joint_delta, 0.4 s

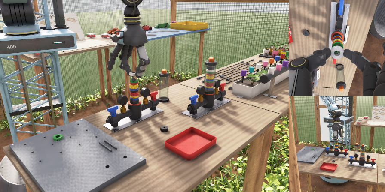R joints 4 46 52 107 -47 52 -128, 589 356 188, 0 -1 -100, -94 -34 0, 27, tips 0 -26 176, 30 109 168, 0 25 178, -30 104 173. Torso joints 520. Camera 1447 -19 459, -83 41 -37, 45 89 -2

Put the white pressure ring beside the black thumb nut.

R467519474391542554558485t500507498i500488507m500489497r500505497
